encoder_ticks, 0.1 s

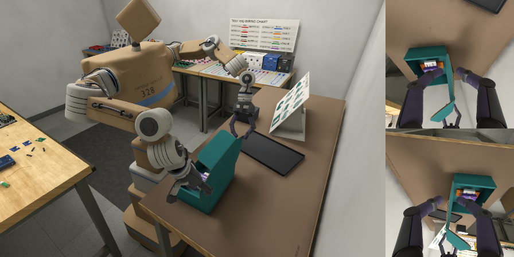R joints 110 40 -123 62 -58 40 -56, 520 -349 199, 15 40 -91, -99 8 -12, 27, tips 0 -22 146, 0 21 147. L joints 107 -7 -128 48 -37 42 -16, 541 -7 200, 10 -41 -91, 99 -4 13, 26, tips 0 21 146, 0 -21 146. Torso joints 570. Base. Camera 733 -724 719, -43 71 -55, 87 49 -5
3303,2508,647,2753,1384,2505,1408,27,0,-22,146,0,21,147,3262,1966,595,2588,1624,2528,1864,26,0,21,146,0,-21,146,570,0,0,2048

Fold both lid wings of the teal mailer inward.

3269,2513,668,2769,1412,2471,1423,26,0,-22,146,0,21,147,3227,1938,580,2543,1639,2528,1863,26,0,22,146,0,-21,146,570,0,0,2048
